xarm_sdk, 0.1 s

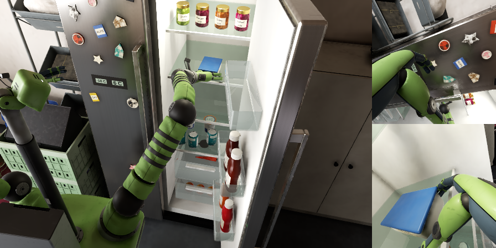R 835 -470 1285, 88 -8 -47, -9 -100 0, 118, tips 15 -27 140, 24 110 144, 6 110 144. L 388 96 1511, 46 -88 10, -87 -43 25, 118, tips 15 27 141, 23 -110 144, 6 -110 144. Camera -575 -543 2161, 74 10 -66, 14 -99 1
right.set_servo_cartesian([835.2, -470.2, 1284.9, -179.4, -61.7, -5.9])
right.set_gripper_position(850)
right.move_thumb(14.8, -27.3, 140.4)
right.move_index(23.6, 110.1, 143.6)
right.move_middle(6.4, 110.0, 143.5)
left.set_servo_cartesian([387.8, 95.9, 1510.6, 68.0, -74.2, 49.0])
left.set_gripper_position(850)
left.move_thumb(15.1, 27.5, 140.9)
left.move_index(23.2, -110.2, 143.8)
left.move_middle(6.1, -110.3, 143.7)

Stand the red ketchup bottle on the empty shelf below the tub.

right.set_servo_cartesian([823.6, -470.3, 1286.5, -179.4, -61.7, -5.9])
right.set_gripper_position(847)
right.move_thumb(15.0, -27.9, 140.4)
right.move_index(23.6, 110.4, 143.6)
right.move_middle(6.4, 110.3, 143.5)
left.set_servo_cartesian([387.8, 95.9, 1510.6, 67.8, -74.2, 49.1])
